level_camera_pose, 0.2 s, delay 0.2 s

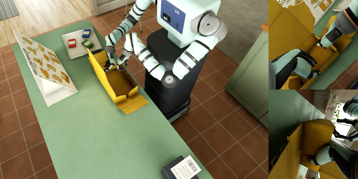R -198 916 777, -63 58 -52, 61 -5 -79, 0, tips 13 31 105, 18 41 105, 4 43 104. L -72 861 755, 19 97 12, 83 -23 50, 18, tips 13 -24 104, 18 -55 105, 3 -55 105. Base. Camera 1775, -1 83 56, 100 1 0
R450729444437558448561495421000t500500500i500500500m500500500 L482715439519597512583477550018t500500500i500500500m500500500 B500500500

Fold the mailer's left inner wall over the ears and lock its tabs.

R450730444436556448561495421000t501514495i499492497m500496498 L483705428510599506596489524017
